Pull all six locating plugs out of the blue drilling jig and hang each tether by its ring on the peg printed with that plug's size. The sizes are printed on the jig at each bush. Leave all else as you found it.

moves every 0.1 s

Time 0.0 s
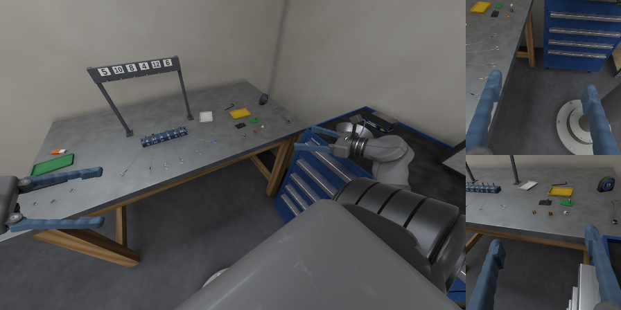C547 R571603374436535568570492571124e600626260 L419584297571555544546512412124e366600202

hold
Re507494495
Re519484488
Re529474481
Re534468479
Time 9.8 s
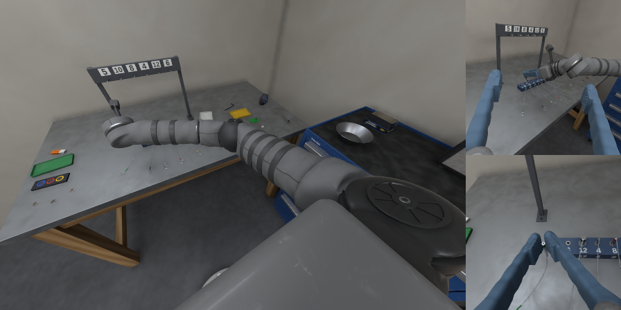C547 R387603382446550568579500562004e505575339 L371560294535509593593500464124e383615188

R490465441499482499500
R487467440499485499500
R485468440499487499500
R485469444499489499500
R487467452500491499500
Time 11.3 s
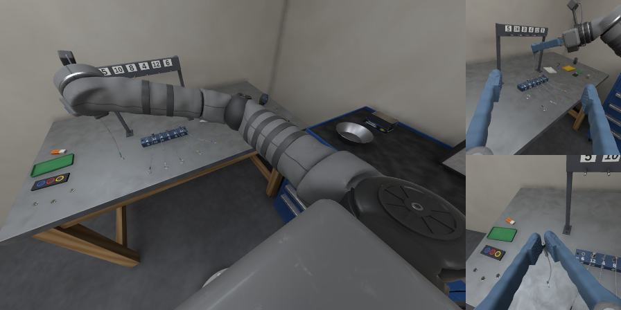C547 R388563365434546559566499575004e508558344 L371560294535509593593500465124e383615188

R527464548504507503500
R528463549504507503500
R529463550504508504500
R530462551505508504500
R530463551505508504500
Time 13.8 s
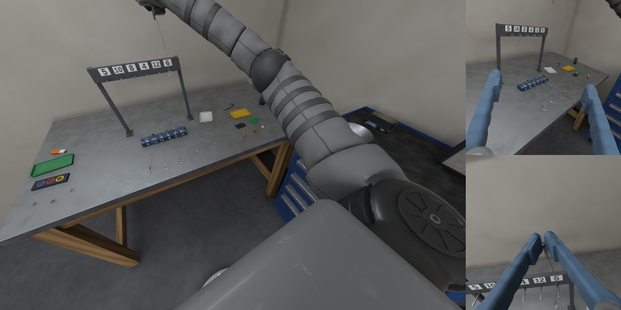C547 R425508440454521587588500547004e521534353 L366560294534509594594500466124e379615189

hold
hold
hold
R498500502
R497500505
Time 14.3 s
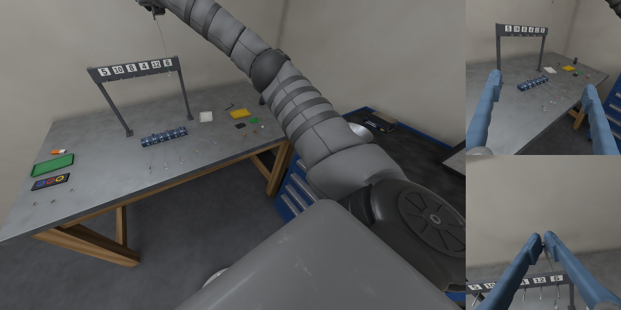C547 R424508441454521587588500547004e521534353 L366560295534509594594500466124e379615189

R496500511
R496500517
R500501524
R504501528
R507501530
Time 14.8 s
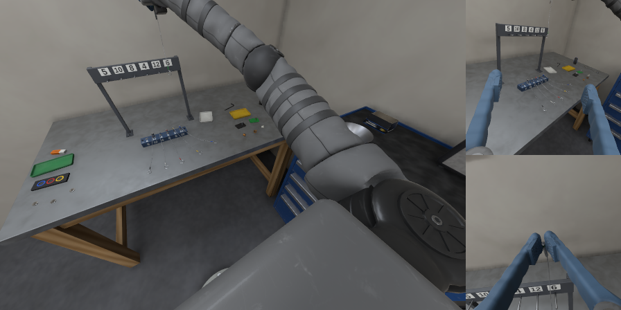C547 R431508448455521587589500546004e522532348 L371560294535509593594500465124e383615188

R507501530
R500501525
R493502517
R486500506
R485500499
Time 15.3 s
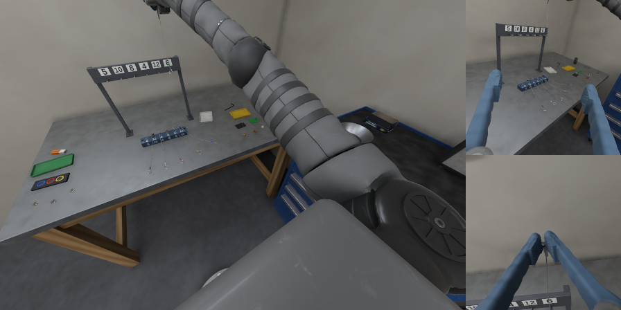C547 R429509456455521587589500546004e513527343 L371560294535509593594500465124e383615188

R488500497
hold
hold
hold
hold
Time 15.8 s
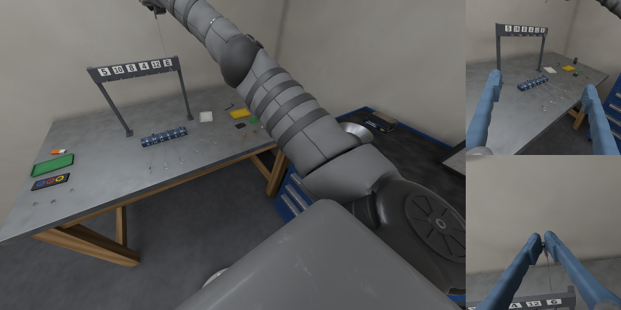C547 R420509457454521587588500547004e503526343 L366560294534509594594500466124e379615189

hold
hold
hold
hold
hold
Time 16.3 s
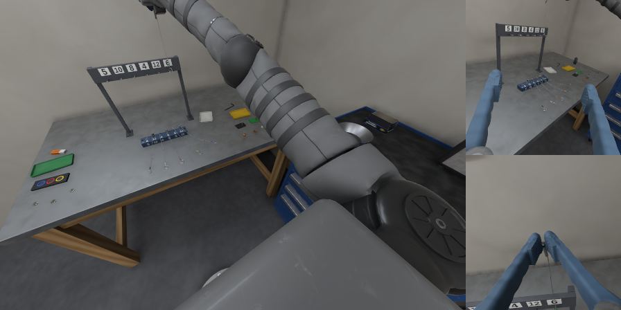C547 R420509456454521587588500547004e503526343 L366560295534509594594500466124e379615189

hold
hold
hold
hold
hold
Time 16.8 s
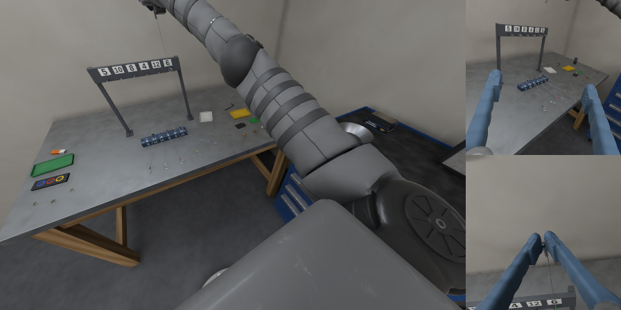C547 R420509456454521587588500547004e503526343 L366560295534509594594500466124e379615189

hold
hold
hold
hold
hold
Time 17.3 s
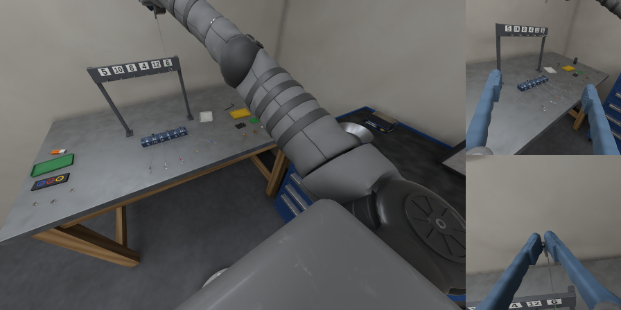C547 R420509457454521587588500547004e503526343 L366560295534509594594500466124e379615189

hold
R504503492496500499500
R508506483492500496500
R514511471486500493500
R519516460483499491500
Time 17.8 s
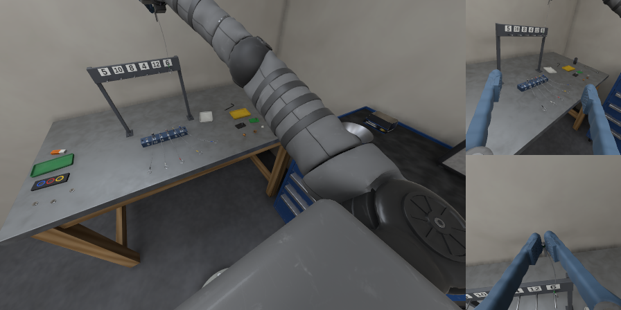C547 R423511450456531584589500546004e508527346 L366560294534509594594500466124e379615189

R523523451482499491500e536509517
R527529447484499491500
R528536447488499493500
R527542449491499495500
R524549455494499496500
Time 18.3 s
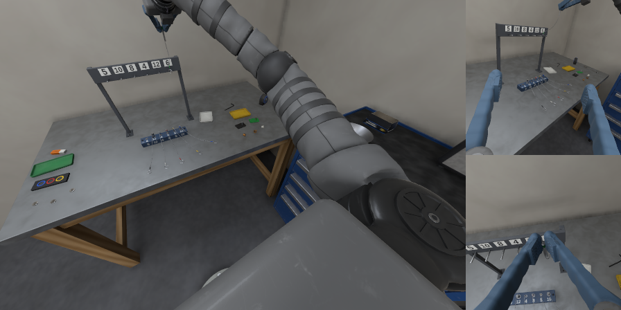C547 R440524428459548577589500547004e531536352 L371560294535509593593500464124e383615188

R521554459495499497500
R517560465
R515563470496500498500
R511566477
R508568484
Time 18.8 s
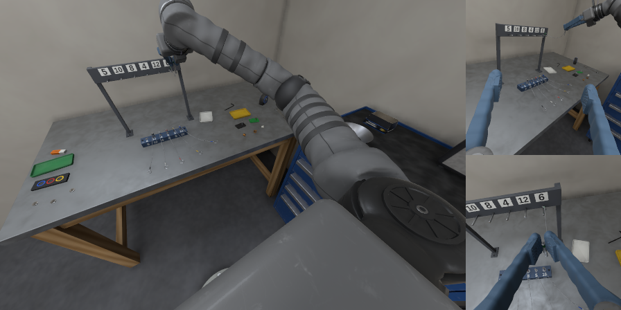C547 R440549416459552575588500548004e540550358 L366560294534509594594500466124e379615189

R504571491
R501571497
R497570504
R494568511
R490566519501500501500
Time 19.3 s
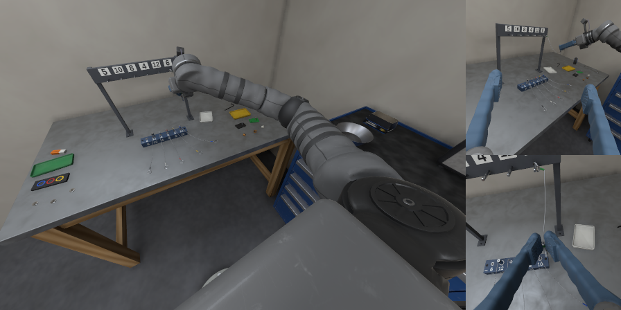C547 R440578417460553574588500548004e546565357 L366560295534509594594500466124e379615189

R487563525
R484559531502501501500
R482554536502501501500
R480549539
R480543540502501501500
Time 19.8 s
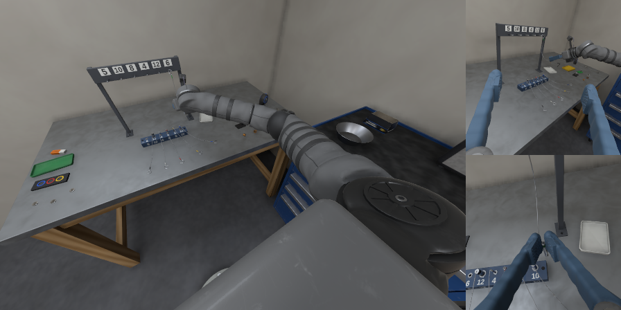C547 R439602429461552576589500546004e544575352 L371560294535509593594500465124e383615188

R483533533
R487523524
R493512514
hold
R499501502
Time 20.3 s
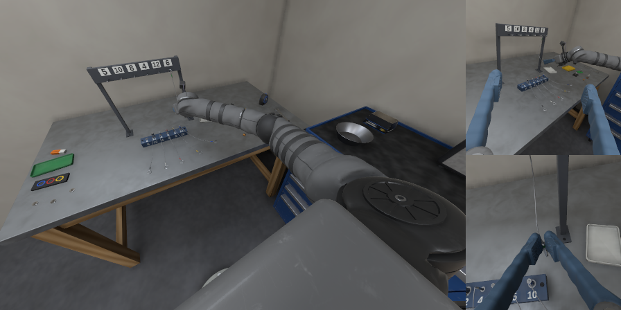C547 R428609439460551576589500546004e530577353 L366560294534509594594500466124e379615189

hold
hold
hold
hold
hold
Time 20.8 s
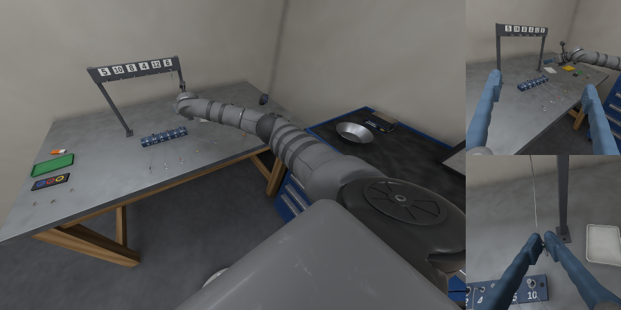C547 R428609439460551576589500546004e530577353 L366560294534509594594500466124e379615189

hold
hold
hold
hold
hold
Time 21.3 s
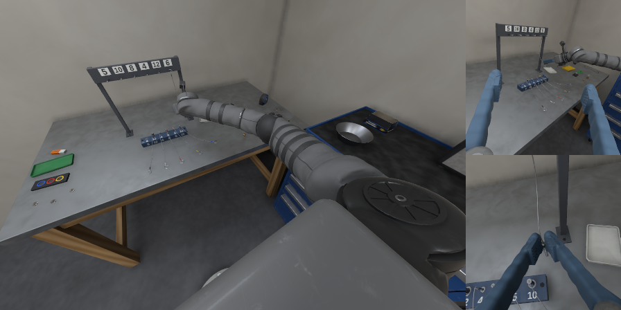C547 R428609439460551576589500546004e530577353 L366560294534509594594500466124e379615189

hold
R500501501
R498505505501499500500
R495510510502499501500
R491519517503497502500
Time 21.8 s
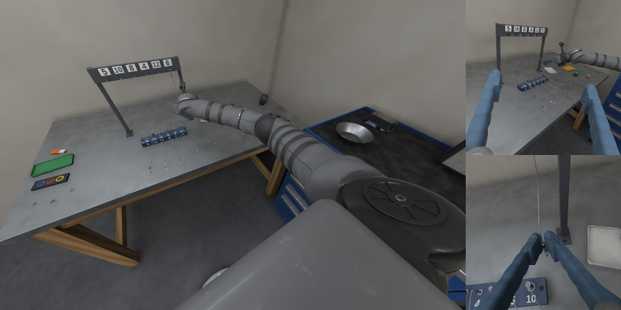C547 R427611441459550577588500547004e528577352 L366560295534509594594500466124e379615189

R488526523503497502500
R486530527504496502500
R485530527504496502500
R488525523504496502500
R492518517503497502500
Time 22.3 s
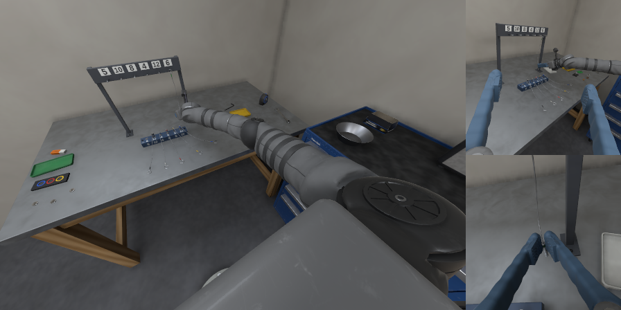C547 R429623450455545577586500551004e521579346 L371560294535509593594500465124e383615188

R496510510
hold
hold
hold
hold
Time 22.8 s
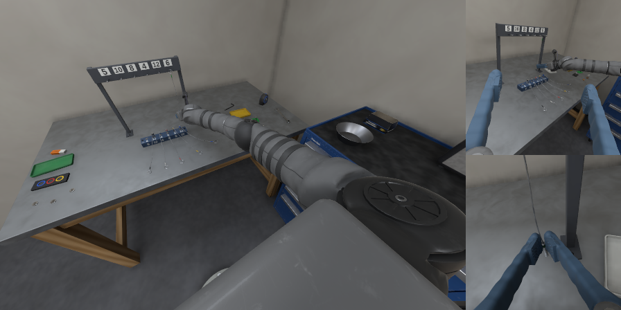C547 R421625453453544576585500553004e511579346 L366560294534509594594500466124e379615189

R499500500500500500520
hold
hold
hold
hold
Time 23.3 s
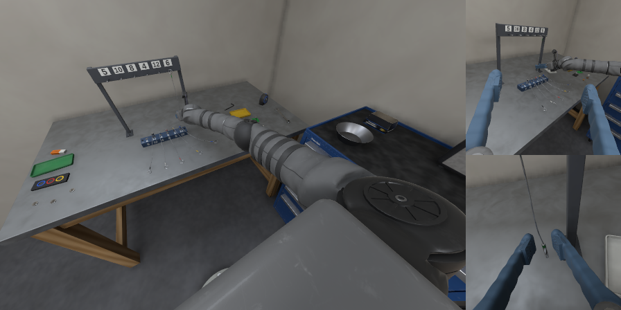C547 R421625453453544576585500553026e510579346 L366560294534509594594500466124e379615189

hold
R501500499
R504498494
R508495487
R512490476
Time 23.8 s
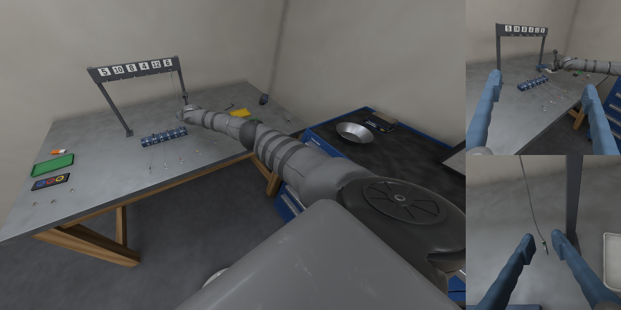C547 R429624449454544577586500551026e520580345 L371560294535509593593500464124e383615188

R514485464
R501485456499501499500
R481489453498503499500
R461495453497504499500
R451499454497505498497
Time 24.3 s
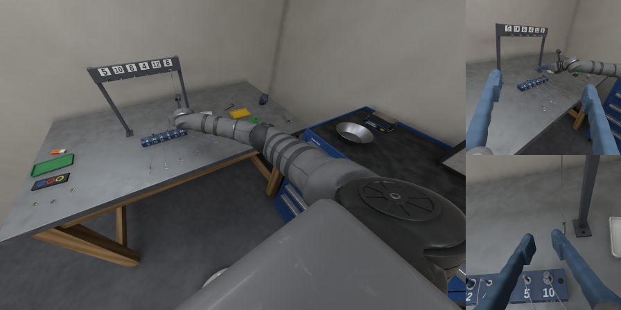C547 R424619431456546577587500549026e530584346 L371560294535509593593500464124e383615188

R448499455497505498500
R447499456497505498500
R448500456497505498500
R450502458497505498500
R461510466
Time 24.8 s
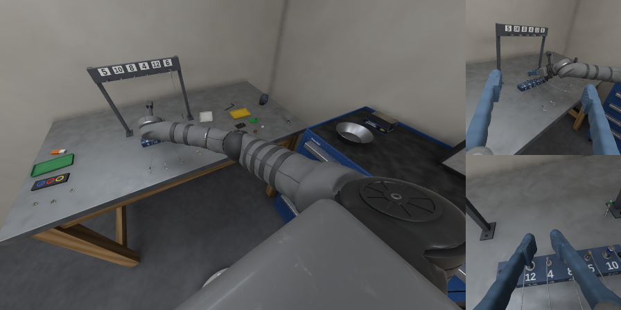C547 R396620415462550578590500544023e502584340 L366560295534509594594500466124e379615189

R474519478498502499500
R488524489
R495524495
R498518498
hold
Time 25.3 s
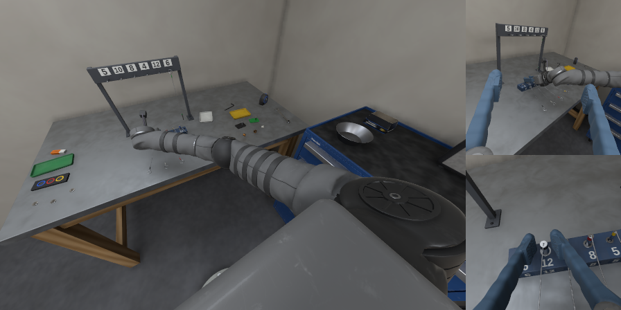C547 R397628409464552578591500542023e499585331 L371560294535509593594500465124e383615188

hold
hold
hold
R501500500500501500477
hold
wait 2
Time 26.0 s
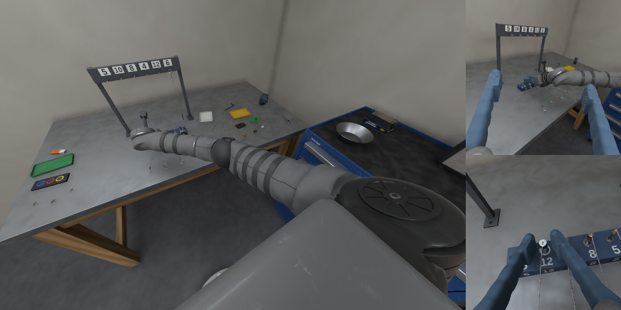C547 R398628409465552578591500541019e499586331 L371560294535509593593500465124e383615188

hold
hold
R500498500
R500492500
R500483499500499500500
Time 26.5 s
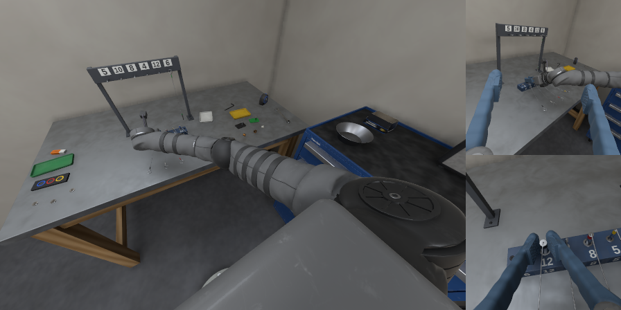C547 R398628409465552578591500541010e499586331 L371560294535509593593500465124e383615188

R500473498e508491511
R502467491500497500500
R504464477500493500500
R508463463500489500500
R510462453499486500500
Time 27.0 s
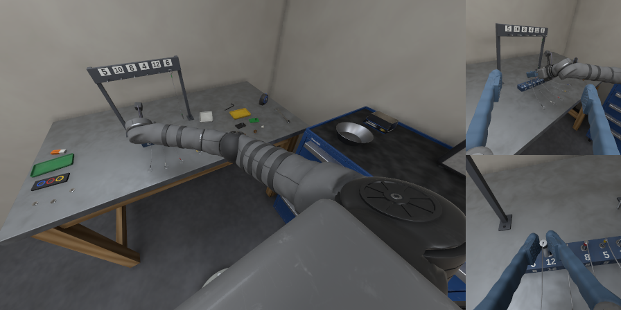C547 R399615403460551576588500547010e507584337 L371560294535509593593500464124e383615188

R511461447499485499500
R511462445499485499500
R511462443499486499500
R512464442499487499500
R512466441499488499500
